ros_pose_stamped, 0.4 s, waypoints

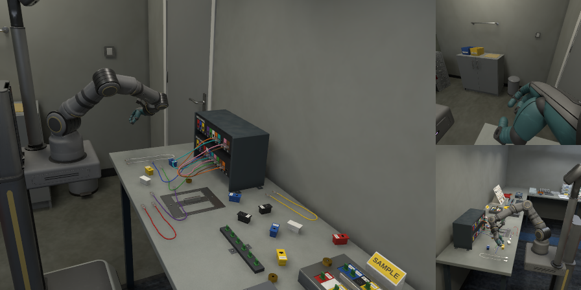R 359 139 181, -66 11 -74, 14 99 2, 13, tips 14 22 91, 14 57 92, 5 37 62. Base. Camera -11 -1476 706, 44 82 -36, 89 -45 5
pose: {position: {x: 0.3585, y: 0.1385, z: 0.1808}, orientation: {x: -0.063, y: -0.931, z: -0.036, w: 0.357}}
gripper: {position: 0.0126}
thumb: {thumb_x: 0.0142, thumb_y: 0.0219, thumb_z: 0.0906}
index: {index_x: 0.0141, index_y: 0.0575, index_z: 0.0920}
middle: {middle_x: 0.0050, middle_y: 0.0368, middle_z: 0.0624}
base: {forward: 0.0000, left: 0.0000, turn_left: 0.000}

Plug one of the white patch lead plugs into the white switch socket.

pose: {position: {x: 0.4083, y: 0.1291, z: 0.0607}, orientation: {x: -0.032, y: -0.930, z: -0.011, w: 0.366}}
gripper: {position: 0.0129}
thumb: {thumb_x: 0.0146, thumb_y: 0.0219, thumb_z: 0.0906}
index: {index_x: 0.0139, index_y: 0.0571, index_z: 0.0918}
middle: {middle_x: 0.0049, middle_y: 0.0370, middle_z: 0.0623}
base: {forward: -0.0001, left: 0.0001, turn_left: 0.000}
